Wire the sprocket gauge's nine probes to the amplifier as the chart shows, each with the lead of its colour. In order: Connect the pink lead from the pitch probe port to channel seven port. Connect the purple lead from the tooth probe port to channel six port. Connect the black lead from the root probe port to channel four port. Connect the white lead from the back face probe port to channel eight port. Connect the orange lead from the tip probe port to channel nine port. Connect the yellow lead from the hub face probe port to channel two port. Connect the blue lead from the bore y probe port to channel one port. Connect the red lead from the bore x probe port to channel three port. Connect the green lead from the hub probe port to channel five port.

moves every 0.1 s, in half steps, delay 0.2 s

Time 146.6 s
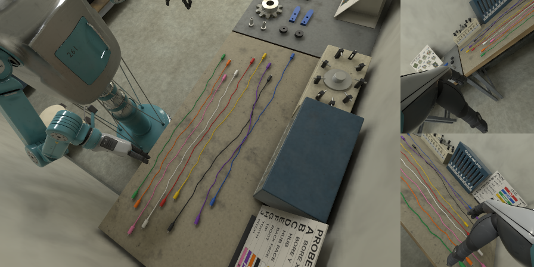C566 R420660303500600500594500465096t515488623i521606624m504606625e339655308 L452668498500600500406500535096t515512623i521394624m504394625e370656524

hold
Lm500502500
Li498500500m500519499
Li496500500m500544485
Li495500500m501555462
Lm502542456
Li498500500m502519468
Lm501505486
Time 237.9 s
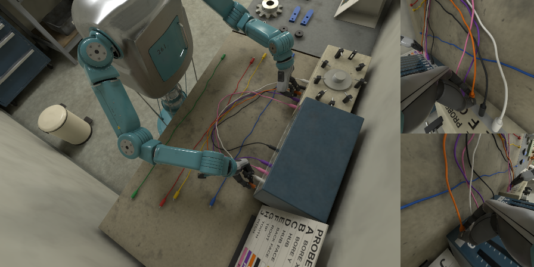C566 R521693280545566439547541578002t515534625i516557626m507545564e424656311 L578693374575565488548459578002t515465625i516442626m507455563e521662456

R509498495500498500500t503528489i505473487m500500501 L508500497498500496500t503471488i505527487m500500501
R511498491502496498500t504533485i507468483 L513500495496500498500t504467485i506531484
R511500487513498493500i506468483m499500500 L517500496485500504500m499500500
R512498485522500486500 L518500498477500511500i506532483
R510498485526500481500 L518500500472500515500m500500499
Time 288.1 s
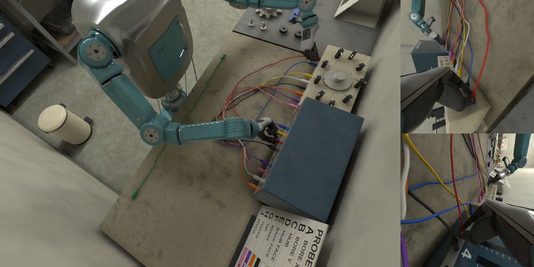C566 R549693322559569457551510586002t516535624i516558625m506545563e440661325 L607693417563573475547490587001t515465624i516443625m507455562e528655480

Rt500498500i500502500 Lt500502500i500498500
Rt500494500i500505500m500500502 Lt500505500i499495500m500500502
Rt499495500i499505500m500501504 L500500500t500505500i499494500
Rm500500505 Li499496500m500501507
R500502502t499499500i498504500m500499508 Lt500501500m500501504
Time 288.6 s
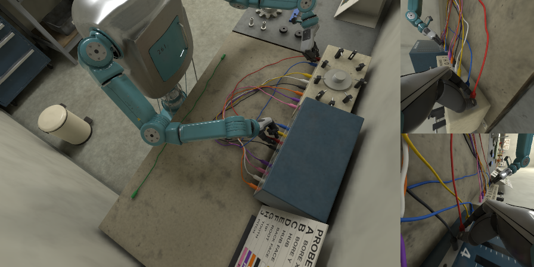C566 R549693322559568457551510585006t516532625i517561626m506545563e440660325 L607692416563573475547489588006t515468624i516439625m507455563e528655480

Ri498504500 Li500498500m500501507
R500498502i499505500m500500503 L498498500m499500505
R491482507m500500502 L489484505i500497501m499500505
R477466511500502500500i499504501m500500502 L481470512500498500500
R451452503500514500500i500499501e459516485 L468462515500486500500i499500500m500500502
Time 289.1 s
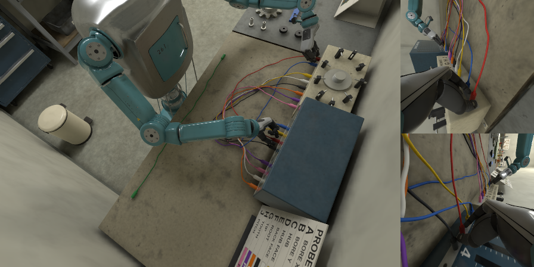C566 R549692322559568457551510586011t515528625i515565625m506544572e439661324 L607692416563573475547489587010t515471624i515435625m506457572e528655482

R428450492500526498500i500498500 L454464513498474500500i500502500
R416460479500534496500 L446474512496470498500
R409472470502536496500 L443482510496468498500
R407482464502536496500i500499500 L439488507496466498500
R408488460500536498500 L439490507496466498500
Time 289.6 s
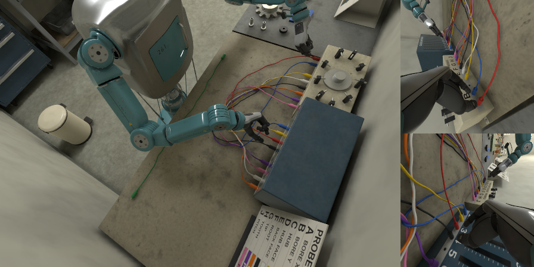C566 R532681320551567446567508574011t515528625i515566625m506544574e423666320 L596684421568572486530490595010t515471624i515435626m506457574e520660496

R408492460500536498500 L439492505496468500500e458534513
R408494458502536496500 L439494505496468500500
R408498456502536496500e427510508 L439498505496466498500
R410500456500536498500 L439498505496466498500
R411502454500536498500 L439500505498466498500
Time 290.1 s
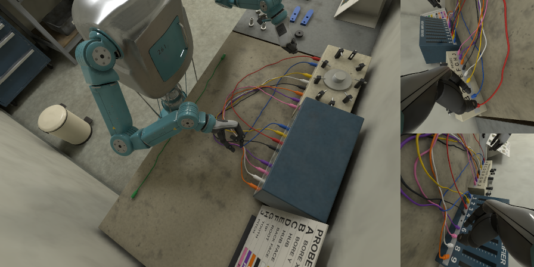C566 R506678309533567434588504548011t515528625i515565626m506544574e403669319 L579681423570571505500493600010t515471624i515435626m506457574e509669500

R411502452502536498500 L441502504498466498500
R411504452502536498500 L441502504498466498500
R413506452500536498500 L441504504498466500500
R413510450500536498500 L441504504496466498500
R415512448500536498500e441500528 L439506501496466498500
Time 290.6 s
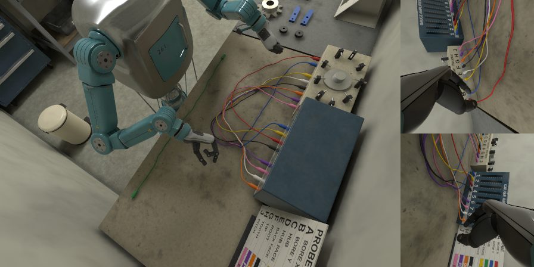C566 R481678296512568428599501517011t515528625i515565626m506544574e383668322 L563681425567570525468497595010t515471624i515435626m506457574e497679493

R415514446500536496500e446502532 L440508499498466498500
R416516444500536496500e452500531 L442510500498466498500
R418518443502536498500e460500532 L444514500498466498500
R420520441502536498500e468502533 L444516498498466498500
R422526439500536498500e477506530 L444520496498466498500
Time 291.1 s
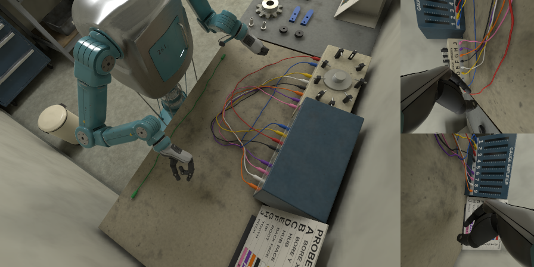C566 R457682282490569428599498484011t515528625i515565626m506544574e369668330 L546684426558570542440501580010t515471624i515435626m506457574e484686483

R426530437500536498500 L448524494498468498500
R435534436500534498500 L455530491498468500500
R444534439500530498500 L463532488498470498500
R463528454500522498500 L475526489498478498500
R479520471500516498500 L487518492498488500500
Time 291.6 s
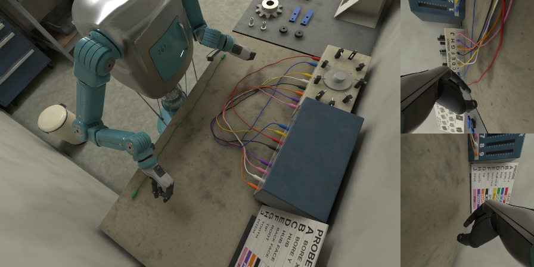C566 R438689267471570435590496456011t515528625i515565626m506544574e365669336 L533689426545571555421503561010t515471624i515435626m506457574e474688475

R491510487 L496510496500494500500
hold
hold
hold
B495500500
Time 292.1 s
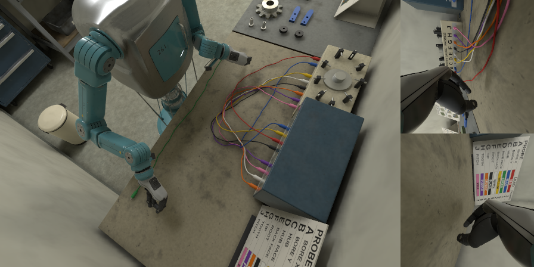C566 R431693260464571439583495445011t515528625i515565626m506544574e367671337 L529693424539570559414504551010t515471624i515435626m506457574e470689470

B483500500
B468499500
B456499500
B451499500
B453500500
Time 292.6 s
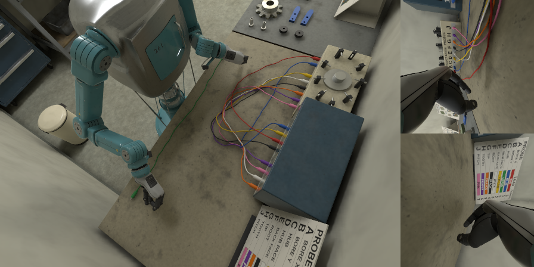C566 R426694263464571439583496445011t515528625i515565626m506544574e361671341 L523694428539570560414504551010t515471624i515435626m506457574e464689474

B461500500
B476500501
hold
hold
hold
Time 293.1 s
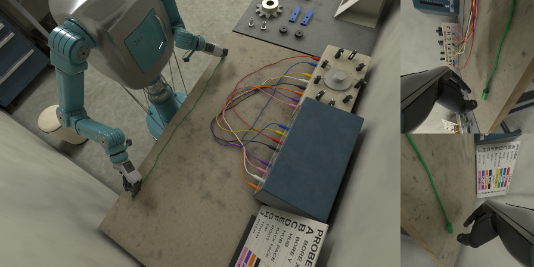C566 R405693276464571439583495445011t515528625i515565626m506544574e341671352 L502693440539570559414505551010t515471624i515435626m506457574e444689486

hold
hold
hold
R502518498 L498518500
R500534498500502500500 L496534500
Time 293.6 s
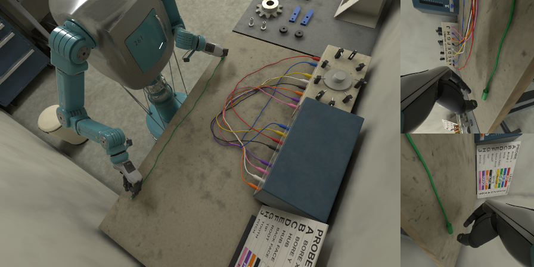C566 R407693275464571439583495445011t515528625i515565626m506544574e342671352 L504693439539570559414504551010t515471624i515435626m506457574e445689486

R500542500 L496542500
R502540500 L498540500
R500528500 L500530500
R500516500 L500518500
R500508500
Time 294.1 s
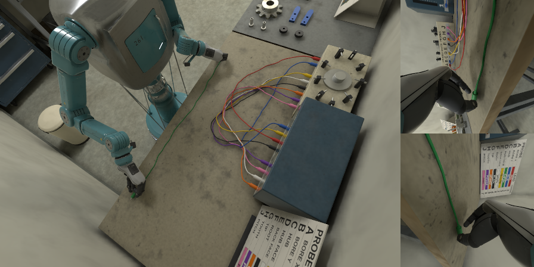C566 R407702275463571440583495444011t515528625i515565626m506544574e343674355 L503702439539570560414504551010t515471624i515435626m506457574e442689489

hold
Lt503501501
Rt502503500i500497500 Lt503498501i500504500
Rt502505500i500494500 Lt502496501i500506500
Rt502505500 Lt503495500i501507500
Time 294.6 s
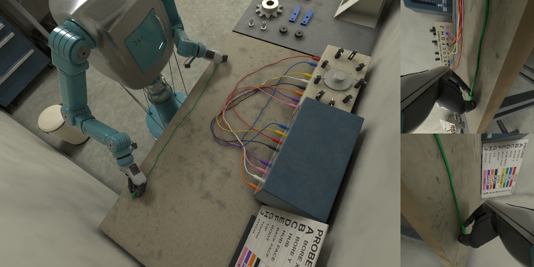C566 R407703275463571439583495444010t513529624i515565626m506544574e343674355 L503703439539570559414505551009t513470624i515435626m506457574e442689489

Rt503506500i501494500 Lt502493499i501508499
Rt502506500i501493500 Lt502492499i501510499
Rt502506500i501493500 Lt502494500
Rt502503499i501495498 Lt502498499i501507498
Rt503509497i502490496m500500499 Lt502492497i502513495m500500498
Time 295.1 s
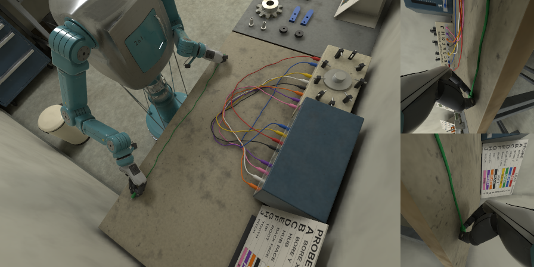C566 R407703275464570439583495444003t513533625i516559627m506544574e343674355 L503703439539570559414505551002t513465625i515439627m506457574e442689489

Rt503515494i503484493m500500497 Lt503487495i503518493m500500497
Rt503517494i503483493 Lt503485495i503519493m500500497
R498502502i503483493m500500497 L498504502t503485495i504519493m500500497
R498494502m500500497 L498496502m500500497
R500480502m500500497 L498482502i503519493m500500497
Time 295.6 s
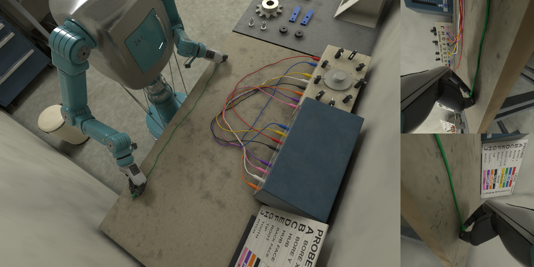C566 R407703275464571439583495444001t514535624i516558626m506544571e343674355 L503703439540570559414505551000t514464624i516441626m506456571e442689489

R500458500t502512497i502488496m500500497 L500460500m500500497
R500440498t502508498i501492498m500500497 L502442500t502490497i500513495m500500497
R500436498m500500497 L500438500t502493498i502509497m500500497
R500444500m500500497 L500444500m500500497e519498476
R500466500m500500497 L500464500
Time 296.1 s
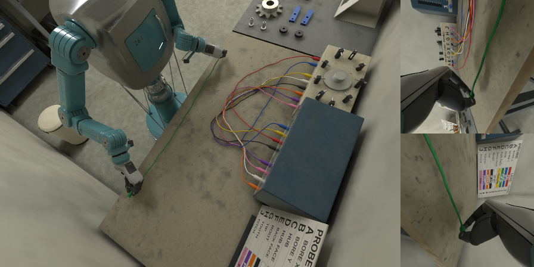C566 R407691275464571439583495444002t514534625i516558626m506544566e342671351 L503692439539571559414504551001t514465624i516442626m506456566e444689485

Lm500499498
hold
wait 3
L502502500
hold
hold
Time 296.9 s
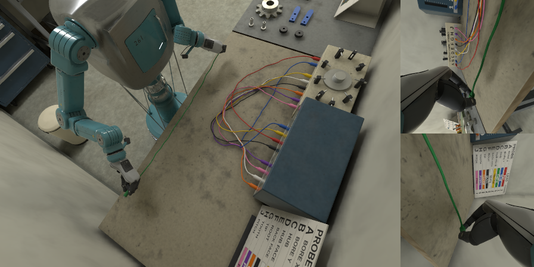C566 R407687275464571439583495444002t514534625i516558626m506544564e342670350 L503688439539570559414504551002t515465624i516442626m506455564e446689483

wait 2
B504503500
B513510500
R504500500t500509498 B525520500
L506502501 B534527500
R506500501500502502500 B536529500
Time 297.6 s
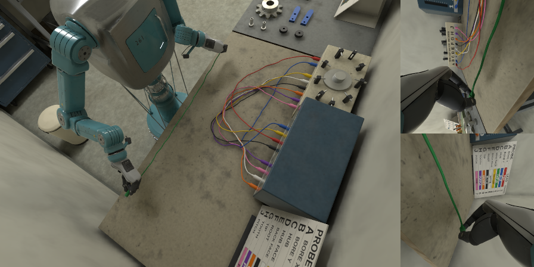C566 R411687275464571440583495444002t514534625i516558626m506544564e349670350 L507687440539570559414505551002t515465624i516442626m506455564e453688484

B531525500
B520516500
B507506500
hold
hold
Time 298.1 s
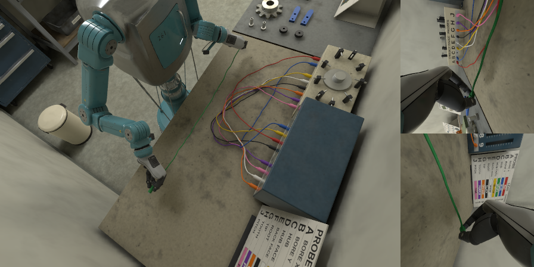C566 R432687278462570440582496444002t514534625i516558626m506544564e368670352 L529688443539571559414504551002t515465624i516442626m506455564e471689486

hold
hold
hold
hold
hold
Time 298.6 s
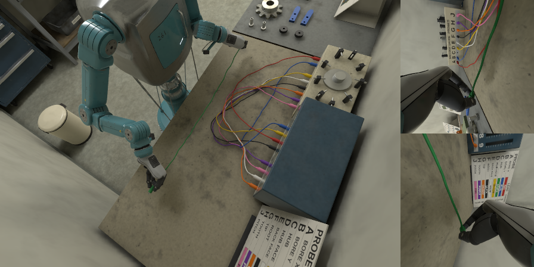C566 R431687278463571440583496444002t513534625i516558626m506544564e367670352 L528688442539570559414504551002t515465624i516442626m506455564e470689486

hold
hold
R508484505500492502500 L502488498502508500500
R517468510499484506500 L509476495504516500500
R538462518499476508500 L522470486508524503500
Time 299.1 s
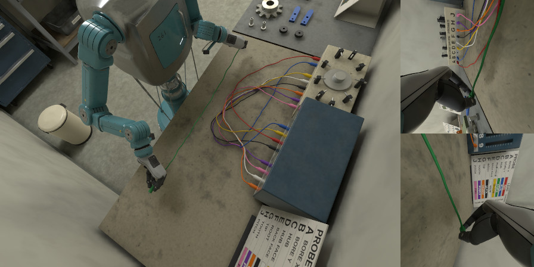C566 R431687278463571440583496444002t513534625i516558626m506544564e367670352 L528687442539570559414504551002t515465624i516442626m506455564e470688486

R559464527499470510500 L536470480510530503500
R573470530497466510500 L545476475512532503500
R577476533497466510500t501509497i502491497 L547482473510534503500t501490497
R577482535499466512500 L547486473510534503500t501489497i501511497
R577486533499464512500 L549490473510534503500t501487496i501512496m500500499
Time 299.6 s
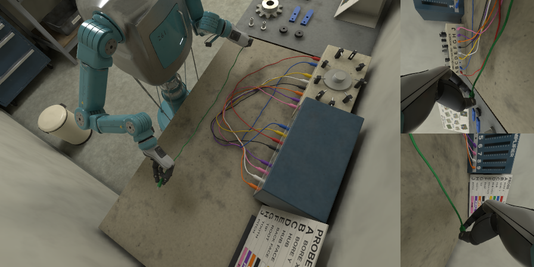C566 R446678284474567430595502467002t513534625i516558626m506544564e370664342 L536680437552567554430497571002t515465624i516442626m506455564e480687484

R579492533499464510500 L549492473510534503500t502486495i502514495e557484512
R579494533499464510500t501511496i501490496 L549494473510534503500t502488496i502513495e561480517
R579494533499466510500t501513496i501488496m500501499 L551498474510534503500t502486495i503514495e553480514
R577496531499466510500t502514495i502487495 L551500474510534503500t502485495i502515495
R579500531499464510500t502513496i502488496 L549500473510534503500t502483494i502517494
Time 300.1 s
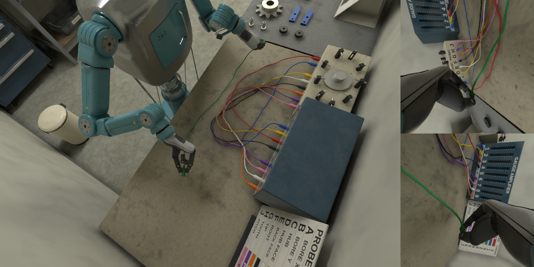C566 R465675292489564424599512496002t513534624i517557626m506544564e379661334 L549678430564564543453488588001t514465624i516442626m506455563e492684486

R579502531499464510500t502514496i502486495 L549500473510534503500
R579504531499466510500t503515495i502485494 L551502474510534503500
R579504531499466510500t503514496i502486495 L551504474510534503500
R579506529499464510500t502509497i501491497 L551506474510534503500
R579508527499464510500t502511497i502490497 L551508474510534503500
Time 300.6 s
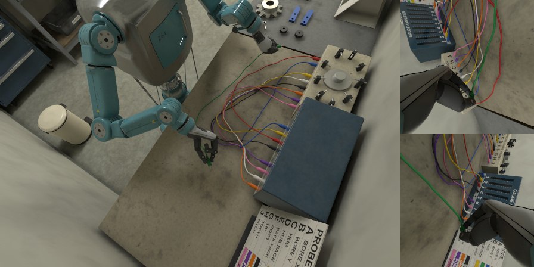C566 R487675300508562422594522527002t513534624i516557626m506545563e395661330 L563678422573562527483478596001t514465624i516442626m506455563e504678488

R579510527499466510500t502513496i502488496 L549510473510534503500
R578512527499466510500t502514496i502486495 L549512473510534503500
R578516525499464510500t502516495i502485494 L549514473510536503500
R578520523497464510500t503517494i503483493 L549516475510536503500
R578528519497466510500 L549520477510534503500
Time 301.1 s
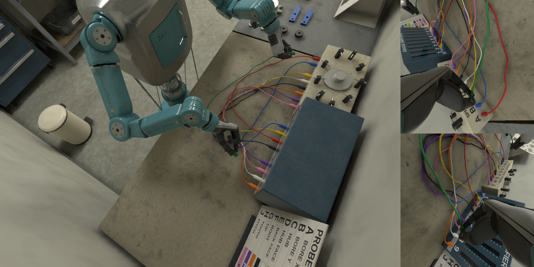C566 R512678308528563428575532557002t513534624i516557626m506545563e417658329 L578681413577563508517468593001t514465624i516442626m506455563e517668487

R575534514499466510500i503484494 L545526477510532503500
R564542505499468510500 L541532478510530503500
R551548498499472508500 L534538482508528503500
R535544494499484506500 L524536487504518500500
R519532492 L513530491
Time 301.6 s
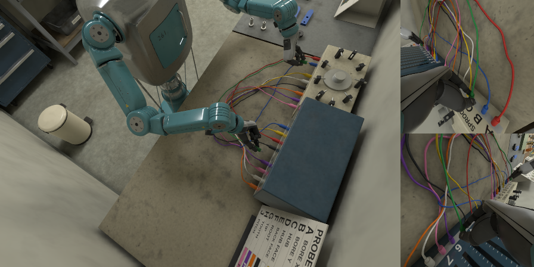C566 R531686312542565437553539575002t513535624i517557626m506545563e431655332 L589687407576565492542461582001t514465624i516442626m506455563e523660483

R507518495t503514496i501486495 L504516496t502488497i502512496
Rt502509498i500490497 Lt501492498i501508497
Rt502508498i500492497
hold
L500502500m500500501
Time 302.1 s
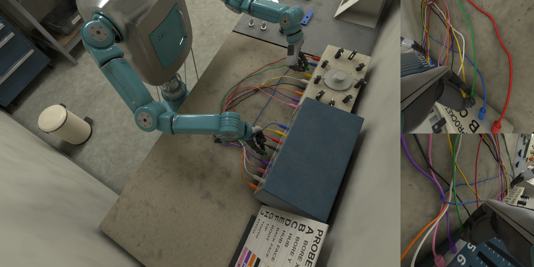C566 R536693311544566439547541579002t514534624i517558626m506545563e437654335 L593693404575565487549459577002t514465624i516442626m506455563e524658479

Rm500499501
L500500500
hold
hold
R498498502 L498498502
hold
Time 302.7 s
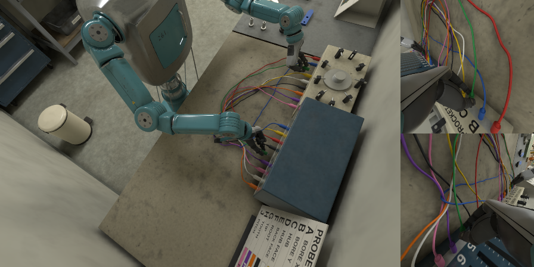C566 R536693311544566439547541578002t514534624i516558626m506544564e437654335 L593693405575565487549459577002t514465624i516441626m506455564e524658479

R500500500
hold
hold
R504502496498498498500 L506502497500498500500
R511502495 L513504495
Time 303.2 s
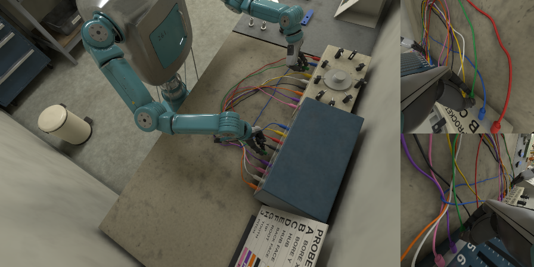C566 R536693311544566439547541578002t514534624i516558626m506544564e437654335 L592693405575565487549459577002t514465624i516441626m506455564e524659480

R513502493498500498500 L513504493502498500500
R511502493 L513502493500498500500
R509502493 L511500493500498500500
R509500495 L509500495
R508500497 L506500497
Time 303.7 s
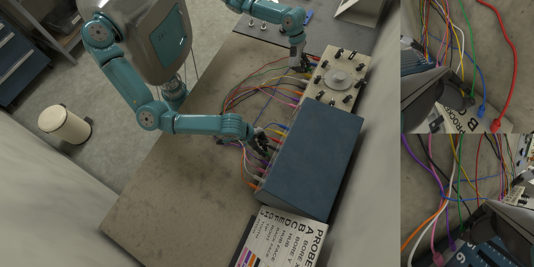C566 R538693309546565439547541578002t514534624i516558626m506544564e439653336 L596694403575566489547459578002t514465624i516441626m506455564e525656476

R506500497 L504500496t502493498i502510497
Ri501490497 L504500498t502492498i502511497
Rt501511497i501489497 Lt502490497i502512496
Rt501512496i502487496m500501499 Lt502488496i502514495m500500499
Rt501514496i502486495 Lt501487496i502515495
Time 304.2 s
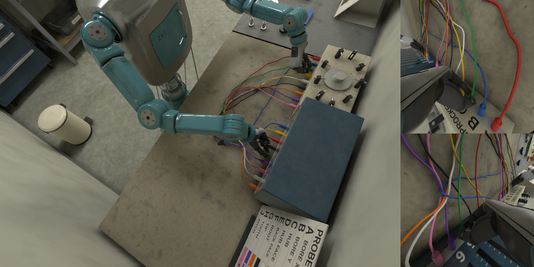C566 R539693309546565439547541578002t515534625i516558626m506544564e440652336 L596693403575566489547459578002t515465624i516442626m506455564e525656475

Rt502519493i503481492 L504500498t502482494i503519493
R507500495500500498500t503528488i505472486m500500501 L509500495500498502500t503473488i505528486m500500501
R509498491500500496500t504532485i506469483 L513498493500496504500t504469485i506532483
R509498489511500491500t504532485i506469483m500499500 L515498494489496509500t504468485i506532483m500499500
R510498487522500484500m500500499 L516498498476498513500
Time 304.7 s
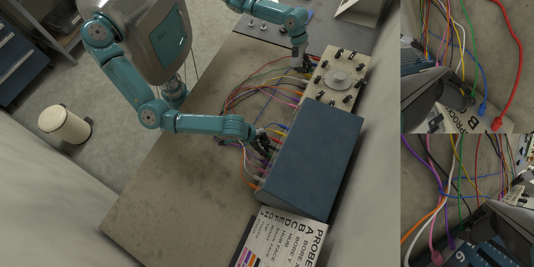C566 R540693308546564439547540578001t515535624i517557626m506545563e441652336 L597693402574567490547460579000t515464624i517443626m506455564e525654473

R510498487528500481500 L518498500472498515500m500500499
R508498487528500481500 L516498502470498517500
R506498487528500481500 L514498502470500517500
R505500489528500481500 L514500502470500517500
R505500489528500481500 L514500502470500517500
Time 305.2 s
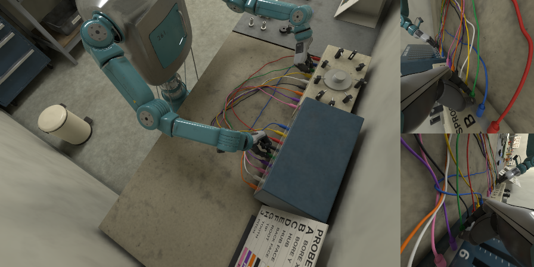C566 R541693307557569456551513585001t515535624i517557626m506545563e440653336 L598693402563573474550487585000t515464624i517443626m506455563e526654475

R505500491524500483500 L514500502474498513500
R507500493502502496500 L510500497496498502500
R510500497483502510500 L509500495515500488500
R511500495483500510500 L511500495515500488500
R509500495
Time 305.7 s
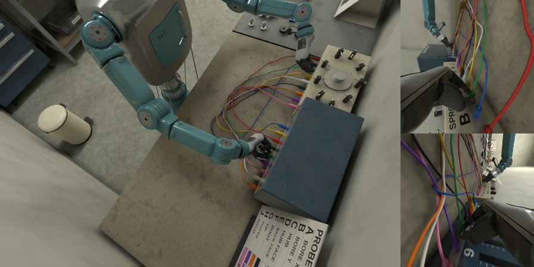C566 R541693307561570462552502586001t516535624i517557626m506545563e440653337 L598693402559574467551498586000t516464624i516443626m506455563e526654475

hold
hold
R504500496494502501500t501517494i502483493 L506500497504498496500t501484494i503517493
R502500500489502505500t501500500i500499500 L500500496509498493500t500501500i500501500
Rt500499500i500501500 Li500499500
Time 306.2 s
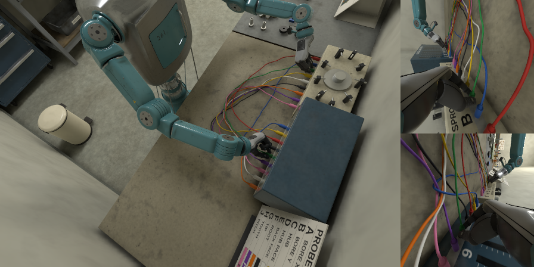C566 R541693307559570460551506586001t517535624i517557626m506545563e440653337 L598693402560574469551494586000t516464624i516443626m506455563e526654475

Rt500499500i501502500 L502502498502500498500t500501500i499498500
Rt499499500i500502500 Lt499501500i499498500
Rt500498500i500502500 Lt499502500i499498500
Rt499494499i499506499m500499504 Lt499506499i499494499m500501504
Rt499496499 Li499493499
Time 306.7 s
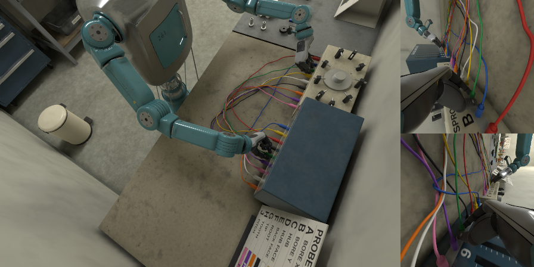C566 R541693307558569457552510585005t517532625i517560626m506545563e439653336 L599693402562573473550490586005t516467624i516440626m506455563e526654475

Rt499498500i498506500m500499508 Lt500502500m500501508
Ri498506500m500500505 Li498493500m500500505
Ri498506501m500500504 Lt500499501m500500504
Rm500500502 L498502498i499494501m500500502
Ri499505501m500500502 Li499494501m500500502
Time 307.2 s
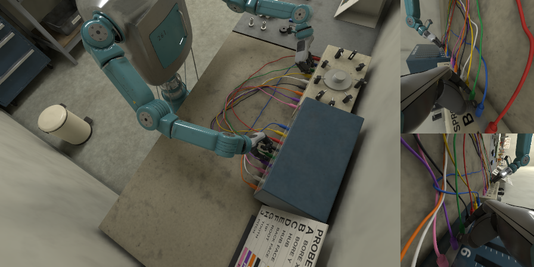C566 R541693307558569456552510585010t516528624i515564624m507544570e439653336 L599693402562573472550490586010t515471624i515436624m507456570e526654475

Rm500500502 Lm500500502
Ri499504501m500500502 Li499495501m500500502
Rm500500502 Lm500500502
hold
R502502500 Li499496501
R500500500
Ri499502500 Li499497501
R498498500 L496500498
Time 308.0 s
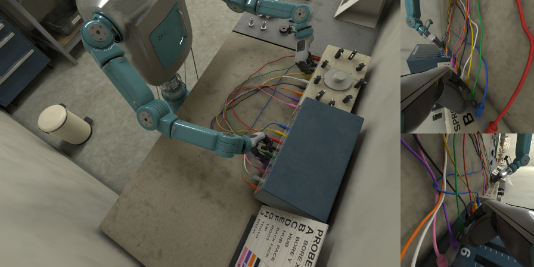C566 R541692307558569457552510585011t516529625i515566626m507544574e439653336 L599693402562573472550490586011t515471625i515434625m507457574e526654475

R491482505i499500500 L490484503
R481462510i500499500 L479464512i500498501
R468434515i500497500 L471434521500500498500i500501500
R462412518 L467412526i501503500
R449410521 L458410536500502498500i501504499
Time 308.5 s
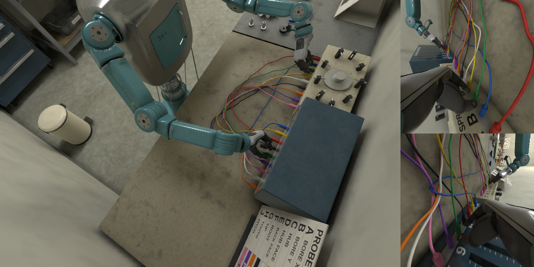C566 R538687308558569456552510585012t516529625i515567626m507544574e433654333 L596687403562573472550490586012t515471625i514431626m507457574e525657481

R437420523t499498500i500502500 L449420547498502498500t499502500i500501499
R423436524502498502500t499492500i500508500 L441436560t500508500i500494500e487518561
R413450524t499488500i500512500 L436450567498502500500t500513500i500487500
R407468524 L436468571i500489500
R411482520 L440484570500502500500
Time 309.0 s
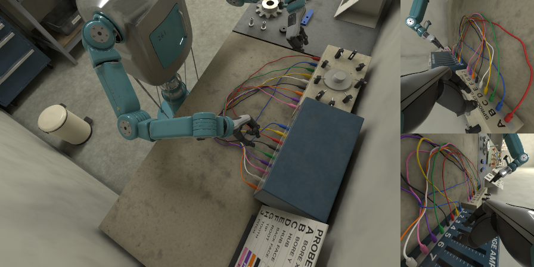C566 R521665315557570457551511585017t515524625i515570626m507544574e417652325 L582666416564571471551489586016t515475625i515431626m507457574e523660496

R434496511 L458498554
R460506502 L478506536500500500500
R482508498 L494506517500500500500
hold
hold
